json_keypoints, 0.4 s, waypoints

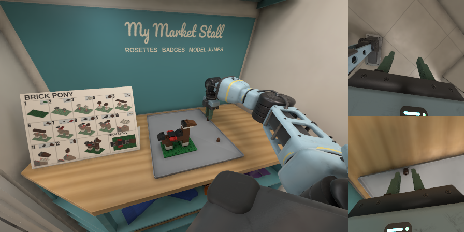R 491 -676 899, -2 -1 -100, -87 50 1, 29. L -33 293 260, -32 0 -95, 1 100 0, 60. Base. Head -45 31. Camera 194 -63 1286, 61 -61 -52, -71 -71 0
{"right": {"points": [493.2, -674.2, 1018.8, 512.5, -688.2, 898.6, 469.7, -663.4, 899.0]}, "left": {"points": [4.6, 293.8, 374.1, -33.2, 333.6, 260.1, -33.6, 253.4, 260.4]}, "base": [0.0, 0.0, 0.000], "head": [-0.784, 0.542]}

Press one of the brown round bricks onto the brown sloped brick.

{"right": {"points": [494.0, -674.0, 1008.2, 513.4, -688.0, 888.0, 470.6, -663.2, 888.4]}, "left": {"points": [4.6, 293.6, 374.1, -33.2, 333.5, 260.1, -33.6, 253.2, 260.5]}, "base": [0.0, -0.3, 0.000]}
